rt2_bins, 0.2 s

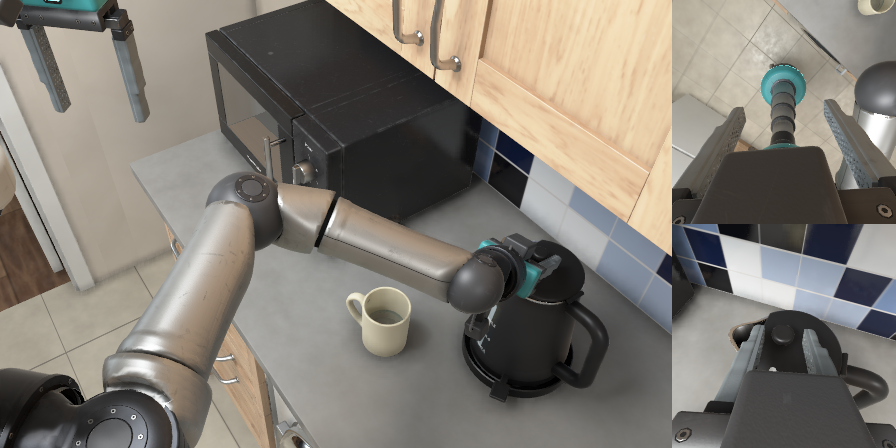R 491 -552 1159, 75 -43 -51, -50 -86 -1, 39. L 337 -36 1453, 0 0 -100, 0 -100 0, 80. Camera -172 -398 1861, 68 14 -72, 20 -98 -1

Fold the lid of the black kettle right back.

0 135 124 123 128 128 128 132 128 128 128 128 128 128 0
